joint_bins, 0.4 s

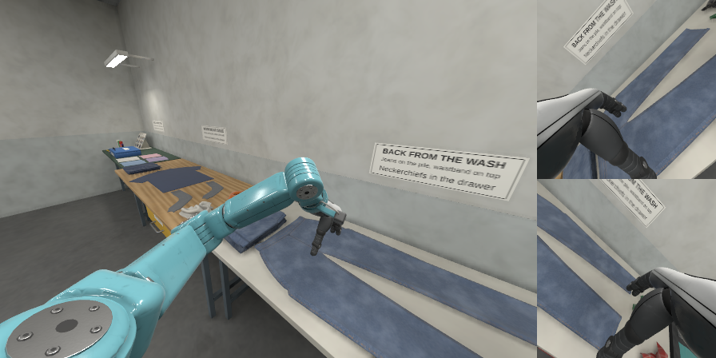R joints 92 46 -68 108 -117 90 -123, 528 -203 1182, 0 0 -100, 100 0 0, 96, tips 15 -12 123, 21 106 124, 4 106 125. L joints 68 47 -41 114 53 -99 46, 510 249 1153, 0 0 -100, -100 0 0, 96, tips 15 12 123, 21 -106 124, 4 -106 125. Torso joints 379. Base. Head 45 20. Camera 111 67 1476, 66 66 -34, 71 -71 0

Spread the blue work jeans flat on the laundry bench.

128 128 128 128 128 128 128 255 128 128 128 128 128 128 128 128 128 128 128 128 128 128 128 128 255 128 128 128 128 128 128 128 128 128 128 128 210 129 128 128
